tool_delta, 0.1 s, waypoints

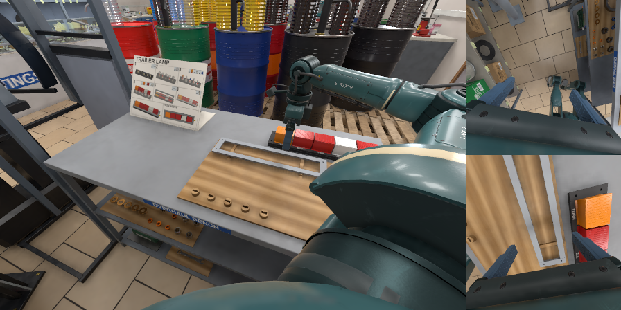R 189 348 510, 0 100 0, 36 0 93, 110. L -515 120 -33, 1 100 1, 77 -1 64, 110. Base. Head -40 40. Camera 476, 0 65 76, 100 0 0

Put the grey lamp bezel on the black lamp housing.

R500500500500499500500 L500500500501500500500 B500500500 E504499
